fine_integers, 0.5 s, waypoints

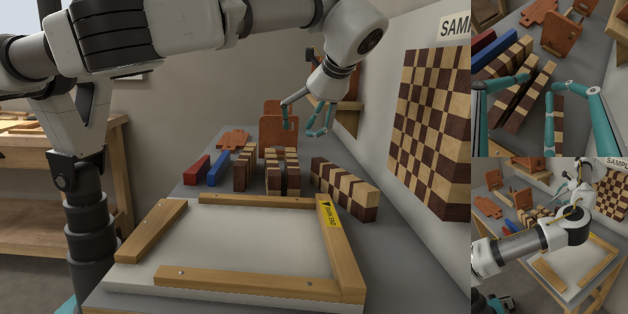R 637 111 159, -27 62 -73, 95 27 -13, 34, tips 0 -49 199, 9 6 200, -9 6 200. Camera 682 -630 324, -28 91 -31, 95 30 -1
63665,11085,15910,-15183,-19129,-4471,3425,0,-4895,19923,926,560,19955,-923,561,19954

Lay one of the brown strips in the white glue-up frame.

62445,12132,6057,-15026,-19116,-4396,3453,0,-4939,19941,938,535,19934,-938,536,19934
